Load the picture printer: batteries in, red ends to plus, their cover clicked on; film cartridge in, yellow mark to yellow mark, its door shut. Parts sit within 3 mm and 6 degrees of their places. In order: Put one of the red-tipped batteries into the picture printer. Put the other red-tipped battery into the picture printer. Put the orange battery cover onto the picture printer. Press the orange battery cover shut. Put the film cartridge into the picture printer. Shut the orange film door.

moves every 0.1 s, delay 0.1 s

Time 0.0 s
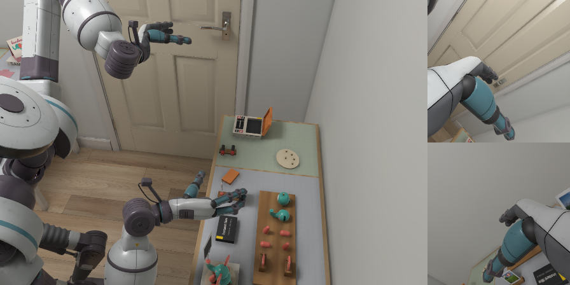C547 R509712406557520580582491444119t521486652i530630654m506630655e426799318 L472653516587518547549486414119t521513652i530370654m506370654e367619544

hold
Li499500500m500502500
Li497500500m500524498
Li494500500m500554482
Li493500499m502565454
Lm503546449
Lm502519465
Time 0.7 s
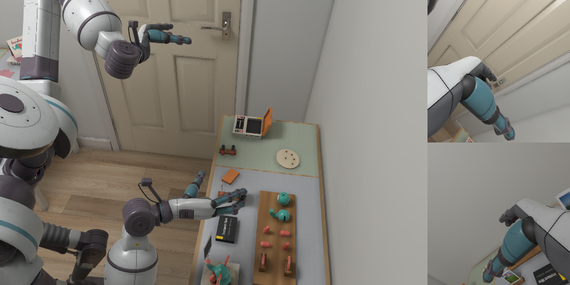C547 R509712406557520580582491444119t521486652i530630654m506630655e427799318 L472653516587518547549486414089t521514652i523373654m507436621e367619544

hold
Lm500501492
hold
B500502500
B501506500
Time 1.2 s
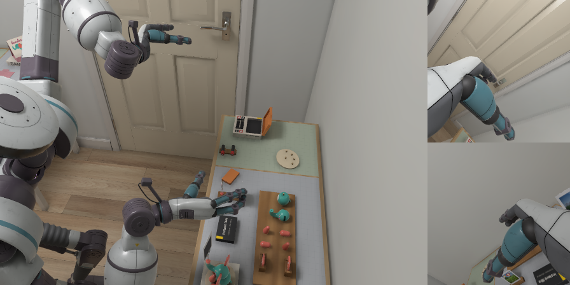C547 R509712406557520580582491444119t521486652i530630654m506630655e427799318 L472653516587518547549486414083t521514652i522374654m508446594e367619544

B503513500
B504520500
B505526500
B506531500
B506534500
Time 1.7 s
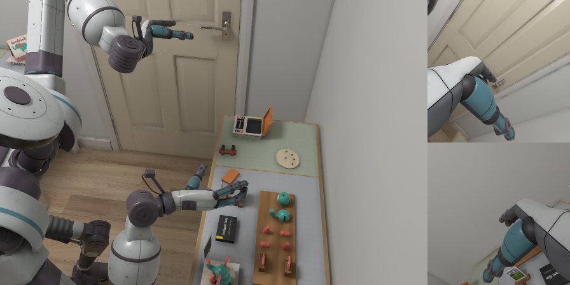C547 R511712415557520580582491444119t521486652i530630654m506630655e428799325 L474653524587518547549486414083t521514652i522374654m508446593e368619551

B507536500
B507537500
B507537500
B506535500
B506532500
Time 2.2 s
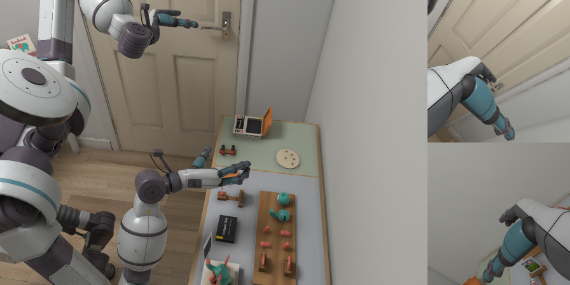C547 R514712434557520580582491444119t521486652i530630654m506630655e431799343 L477654543587518547549486414083t521514652i522374654m508446593e371619570

B505528500
B505523500
B503516500
B502509500
hold
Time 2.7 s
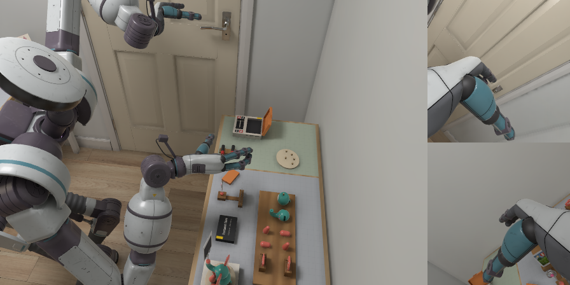C547 R516712446557520580582491444119t521486652i530630654m506630655e433799357 L479654556587518547549486414083t521514652i522374654m508446593e373619583

hold
hold
hold
hold
hold
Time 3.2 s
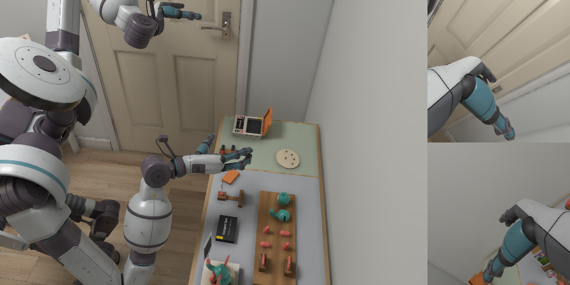C547 R516712446557520580582491444119t521486652i530630654m506630655e433799357 L479653555587518547549486414083t521514652i522374654m508446593e374619584

hold
hold
Le502503502
Le506509508
Le509514512
Le510514512
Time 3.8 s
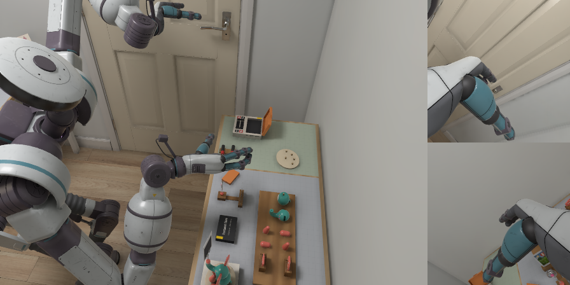C547 R516712446557520580582491444119t521486652i530630654m506630655e433799357 L479653555587518547549486414083t521514652i522374654m508446593e375620585

R500499500 L501501501499500500500t500498501i500503501
R500494499 L503500500498501499500t500494501i500507500
R501488497 L506501500495503498500t500491501i500509500e494502502
R502480493500501500500 L512503502490506498500t500489501i500509499e487502502
R505475486500503500500 L516504503486508497500t500489501i499509500e482505505
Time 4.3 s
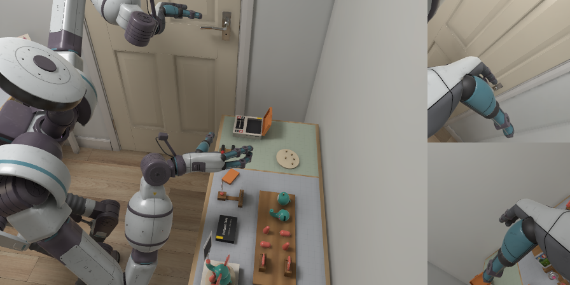C547 R516709445557520580582491444119t521486652i530630654m506630655e435798358 L481654555588519543547481414072t521507653i522384655m508446593e376624589

R508472475500506500500 L520505503481510496500i499510500e485518515
R511474464500508500500 L524506502477512494500t500496498i500510500e491535526
R513478452500510500500 L527507501474514493500t500494499i500505500e497550535
R513484446500511500500 L527507499472515492500t500492500i500505500
R511488442499512500500e496490472 L526506496471515491500t500490500
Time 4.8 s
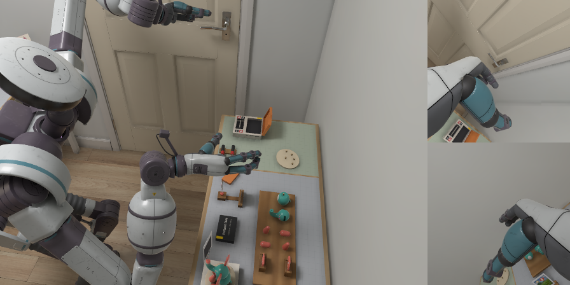C547 R522696428566519573575491434119t521486652i530630654m506630655e444790354 L493657555596522518527446420052t522494653i521397655m508446593e371636598

R509491440499512500500e492492470 L524505494471515489500t500498500m500500499
R507494439500512500500e488494470 L522504493471514489500t500490500i501512499m500500497
R505497440500512500500e484497473 L520503492471513489500t500499500i500501500m500500499
R502497440500512500500e482498474 L518503491470513489500t500497500m500500501
R500497441500512500500e481498475 L516502491470512489500
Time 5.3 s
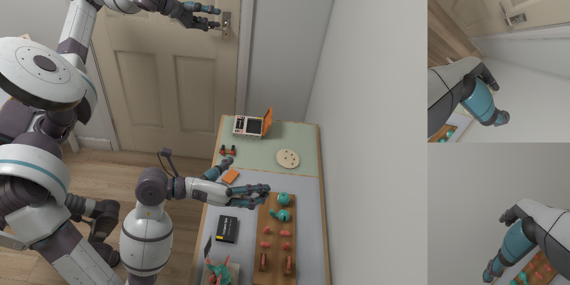C547 R526693397579520558560491421119t521486652i530630654m506630655e439787339 L505658550599505487498411455039t522485653i522404654m508446592e373665611

R497499445500512500500e481499477 L515502491470511489500i500498500
R496500452500510500500e482499480 L514501491469511490500
R496500461500508500500e485500485 L513502491469510490500
R497500470500507500500e489500489 L512502492469510490500
R498500480500505500500 L510503491469509491500
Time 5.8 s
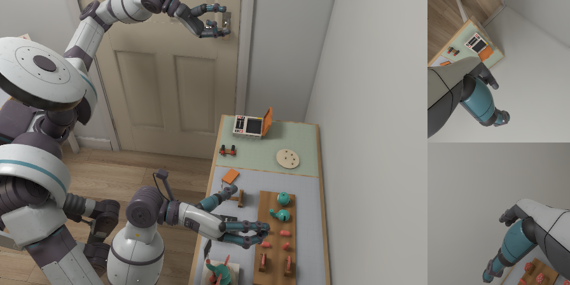C547 R525692372587519545547491412119t521486652i530630654m506630655e430786328 L512658544594477474478403508041t522484653i521401655m508446593e375693617

R499500488 L509503493468509492500
L509502493468509493500
L509503494468508493500
L507504494468508493500
L506506495467508494500
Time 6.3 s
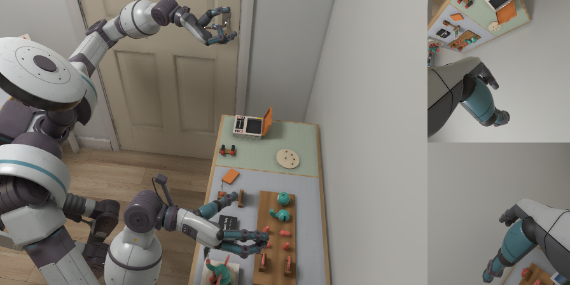C547 R524692367589520542544491411119t521486652i530630654m506630655e427786326 L516658541586452482472426561041t522484653i521401655m508446593e377714616

L506507496467508495500
L507508496468507496500
L506509496468507497500e507533491
L506510496467507497500e500514497
L505511496467508497500e500503499
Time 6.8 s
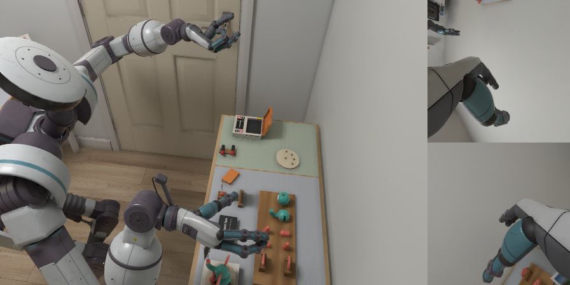C547 R524692367589520542544491411119t521486652i530630654m506630655e427786326 L519660540581442502478474594041t522484653i521401655m508446593e379731613

L504512496468508497500e503506498
L506514498467506499500e511522493
L506516497467506499500e518542485
L506518498467506499500e520552479
L505519497468506499500
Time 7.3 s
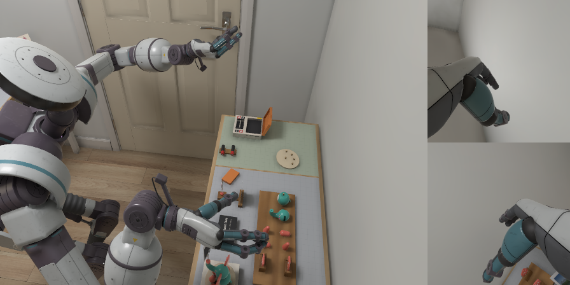C547 R524692367589520542544491410119t521486652i530630654m506630655e428786326 L522668540582448525490531595041t522484653i521401655m508446593e383739610

L505521497468506500500
L505521497467506500500e520556466
L505523496467505500500
L504524496468504501500
L504526495468504501500e518551456
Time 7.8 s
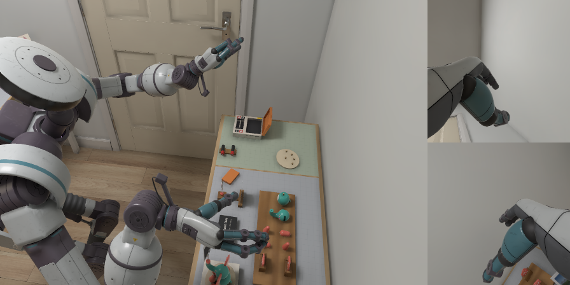C547 R524692367589520541544491410119t521486652i530630654m506630655e427786326 L525679540586469541498578563041t522484653i521401655m508446593e393767595

L503526495467504501500e517548453
L503528494467503501500e517546448
L503529493467502502500e516543445
L502531491467501503500e516541441
L501532490467500503500e516538439
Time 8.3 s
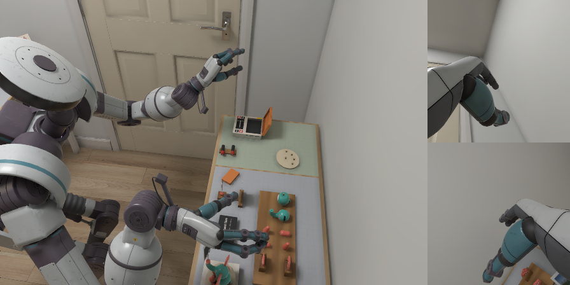C547 R524692367589520541544491410119t521486652i530630654m506630655e427786326 L527694537589497545498600510041t522484653i521401655m508446593e401791570

L500534489467499504500e515534436
L499534489467498505500e515530433
L498535487467498506500e515525431
L496536485468497507500e515520431
L495537483469495509500e516512441
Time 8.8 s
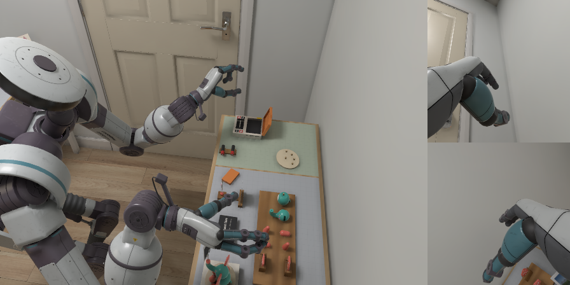C547 R524692367589520541544491410119t521486652i530630654m506630655e428786326 L527713531588530537490588453041t522484653i521401655m508446593e408807538

L493537482469495510500e519502461
L491537480469494512500e523495483
L489537479470494514500e527491493
R500500500 L487536476471493516500e527493477
L486535474472494517500e524497456
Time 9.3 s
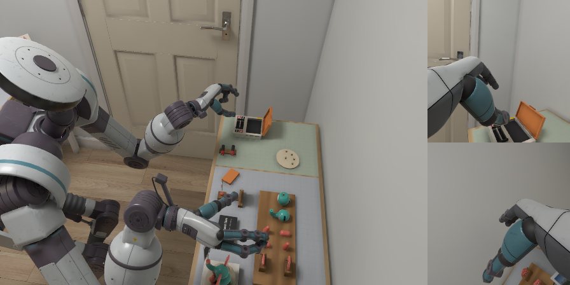C547 R524692367589520542544491411119t521486652i530630654m506630655e427786326 L522733521577561519483548414041t522484653i521401655m508446593e417809521

L485531473475495517500e521497446
L485526475479496517500e517496446
L487520479483497515500e512495439
L490515483487497512500e506494432
L493510488491498508500e502494442
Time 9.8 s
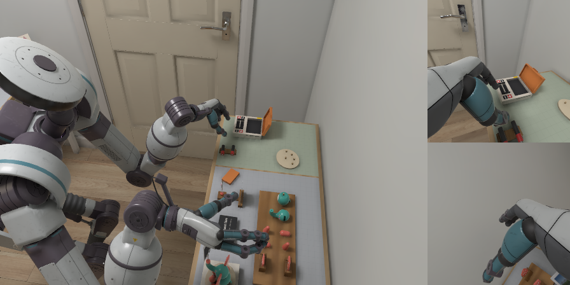C547 R524692367589520542544491411119t521486652i530630654m506630655e427786326 L515748508557582496482507402041t522484653i521401655m508446593e425808496

L496506492495499505500e501495462
L498503498e501498484
hold
hold
hold
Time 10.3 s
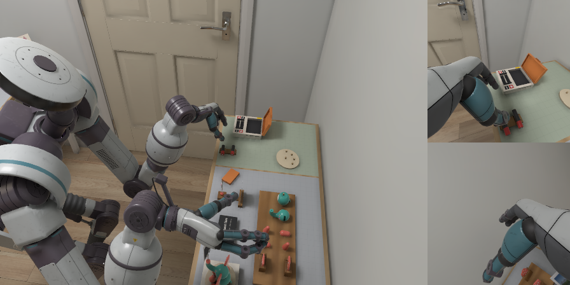C547 R524692367589520542544491411119t521486652i530630654m506630655e427786326 L513751505552585491484500401041t522484653i521401655m508446593e425806479

L502503497e498501503
L504508493e495503506
L507515486500499500500e491506511
L510521482e490507516
L513525481500499500500e490507522
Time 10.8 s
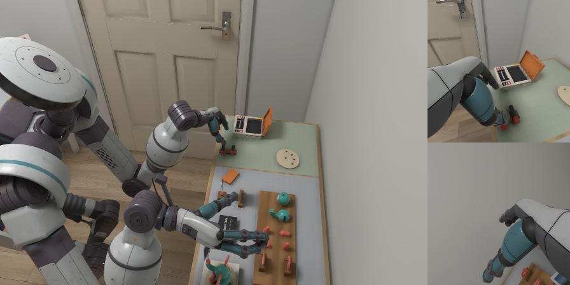C547 R524692367589520542544491411119t521486652i530630654m506630655e427786326 L515755501552585492485500401041t522484653i521401655m508446593e423808481

L514526484500499500500e492506526
L513523490e495504525
L511518495e495503516
L507511498e496502506
L504506499
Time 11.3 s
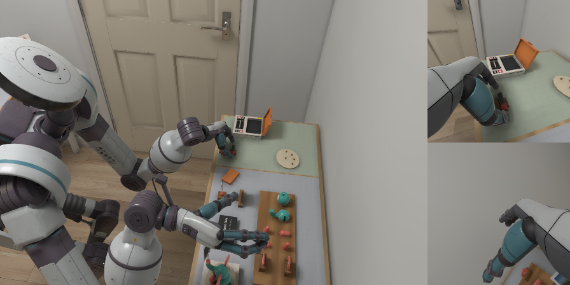C547 R524692367589520542544491411119t521486652i530630654m506630655e427786326 L521766495552585493486501401041t522484653i521401655m508446593e420810492

hold
L500501500
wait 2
Lt500498500i500502500
Lt500495500i500505500
hold
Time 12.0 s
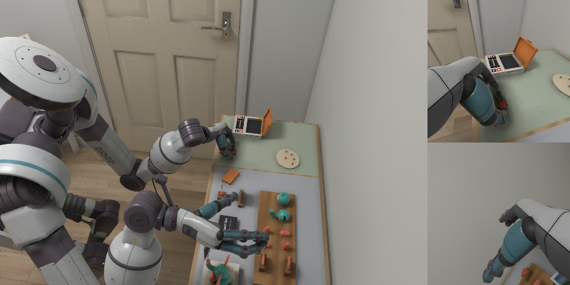C547 R524692367589519542544491411119t521486652i530630654m506630655e427786326 L522767495552585492486500401040t522484653i521401655m508446593e419811492

Lt500496500i500505500
Lt500496500i501505500
Lt500496500i501505500
Lt500496500i500505500
Lt500496500i500505500
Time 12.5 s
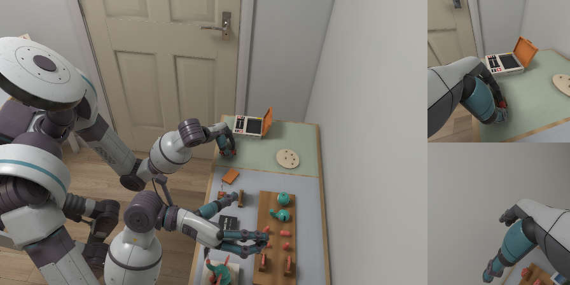C547 R524692367589519542544491411119t521486652i530630654m506630655e427786326 L522767495552585492486500401030t521477653i522408655m508446593e419811492

Lt500498500i500502500m500500499
Lt500495499i500505499m500500497
Lt501491498i501509498m500501496
Lm500500496
Lt500490499i501509499m500500496
L500496501m500500496
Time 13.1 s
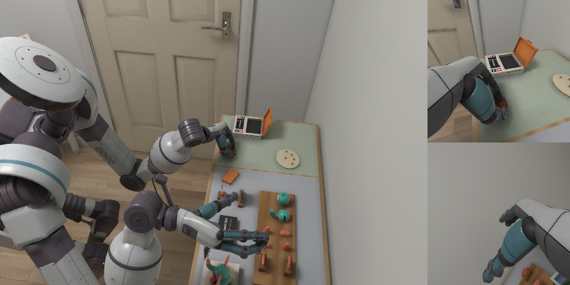C547 R524692367589519542544491411119t521486652i530630654m506630655e427786326 L522767495552585492486500401027t522476653i522411654m508446589e419811492

L501492503m500500496
L502486510m500500496
L503481518
L505477530500501500500m500500496e519491507
L506477540e519491511
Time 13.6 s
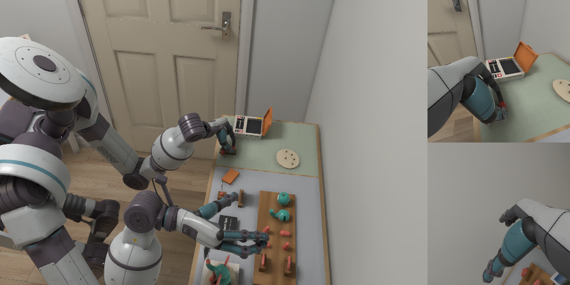C547 R524692367589519542544491411119t521486652i530630654m506630655e427786326 L522762499552585492486500401027t521475653i522411655m508446583e423809493

L508480549500501500500e517491519
L508485553t501490498m500498498e513492526
L508491549e508495525
L506496541500501499500e504497522
L504498529
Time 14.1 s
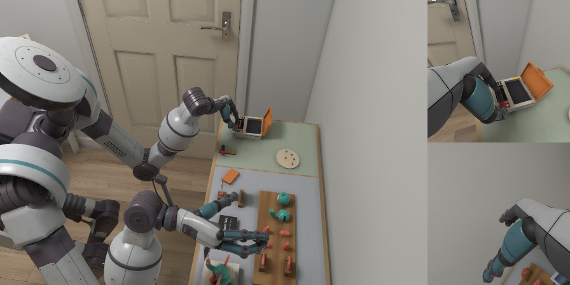C547 R524692367589519542544491411119t521486652i530630654m506630655e427786326 L526753522552585491484500401027t521475653i522411655m508444579e431804503

L503499519
L501499509
hold
hold
hold
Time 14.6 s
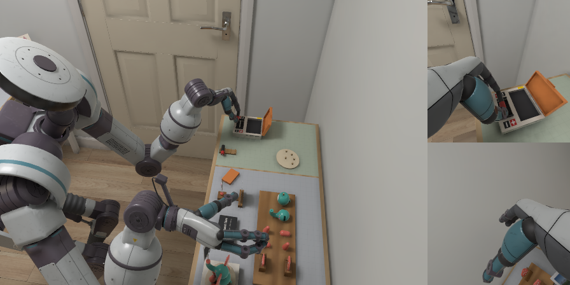C547 R524692367589519542544491411119t521486652i530630654m506630655e427786326 L527752531553585491483500401027t521475653i522411655m508444578e431804507

L503503498
L507507497
L511512496501500501500
L512515496
L510515496
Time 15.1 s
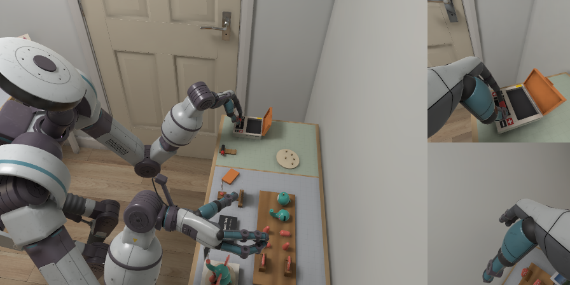C547 R524692367589520542544491411119t521486652i530630654m506630655e427786326 L530756530552585492483501401027t521475653i522411655m508444578e431805506

L506513498
L502509499
L500506500
L500503501
L500501502
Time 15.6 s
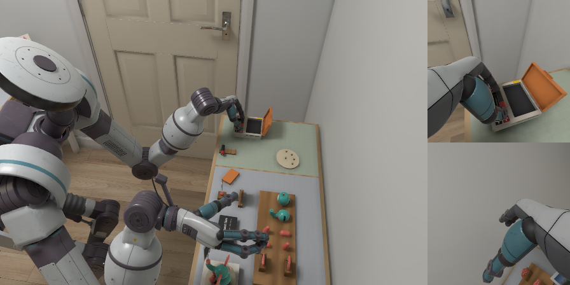C547 R524692367589519542544491411119t521486652i530630654m506630655e427786326 L533761529552585492483501401027t521475653i522411655m508444578e428806505

L500501502
hold
L500501500
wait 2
L500501500t500495499i501505499
L500502500t499500500i500501500
Lt500501500i500499500
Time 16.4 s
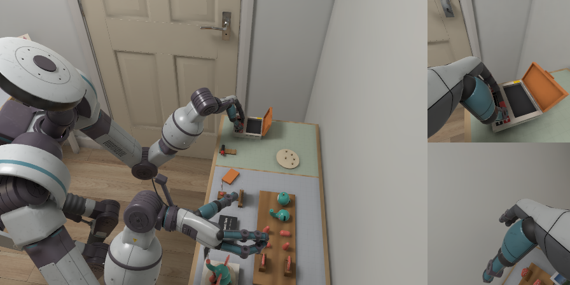C547 R524692367589519542544491411119t521486652i530630654m506630655e427786326 L533761530552585492483501401028t522476653i522411655m508444578e428806505

L500501500
L500498499t500501500i500499500
L499495498500499500500i500499500
L495491493t499505500i499494500m500500501
L490489486500499500500t499508500i499491500m500501506e503498497
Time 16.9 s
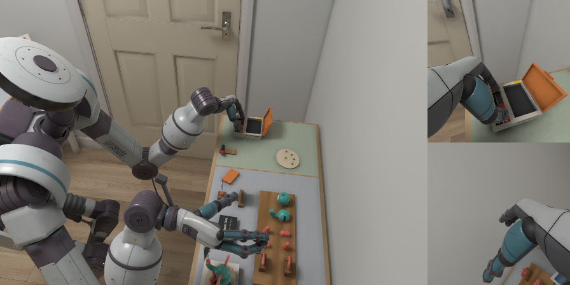C547 R524692367589520542544491411119t521486652i530630654m506630655e427786326 L532760529552585492484500401031t522477653i522409655m508444578e428806505

L482489477500498500500t500506500m500500507e501500492
L476490470500497500500t500503500m500500507e498502487
L471493462500497501500m500500507e494504469
L468495457500496501500m500501506e488504448
L466497454500496501500m500501505e483504436
